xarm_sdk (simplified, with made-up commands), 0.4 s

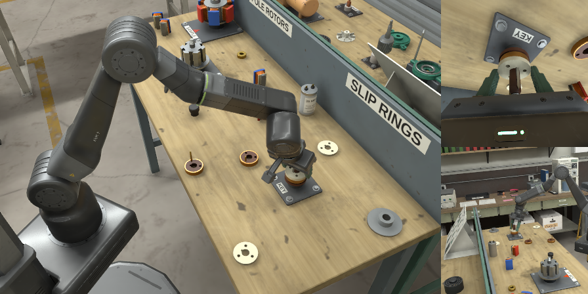R 420 -510 71, 42 -6 -90, 13 99 -1, 60. Camera -311 -716 903, 60 37 -71, 48 -88 -4
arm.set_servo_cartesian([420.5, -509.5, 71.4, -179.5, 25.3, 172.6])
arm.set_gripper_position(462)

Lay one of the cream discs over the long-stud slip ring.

arm.set_servo_cartesian([420.8, -509.1, 69.6, -179.6, 25.3, 172.9])
arm.set_gripper_position(640)
